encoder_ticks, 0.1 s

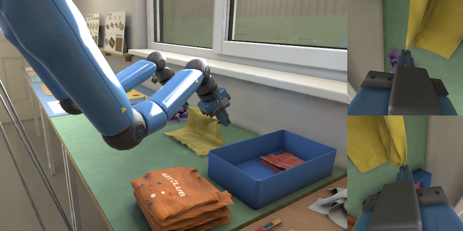R joints -22 25 87 -12 -79 -70, 667 -32 891, 57 0 -82, 82 0 57, 2. L joints 0 20 96 0 -80 -90, 667 215 892, 57 0 -82, -82 0 -57, 2. Torso joints 638. Base. Camera 41 -688 1209, 51 80 -32, 84 -54 0
1800,2331,3041,1907,1146,1255,2,2048,2271,3137,2048,1135,1026,2,638,0,0,2048

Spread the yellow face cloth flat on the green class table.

1792,2306,3068,1899,1147,1262,1,2048,2243,3165,2049,1138,1022,2,638,0,0,2048
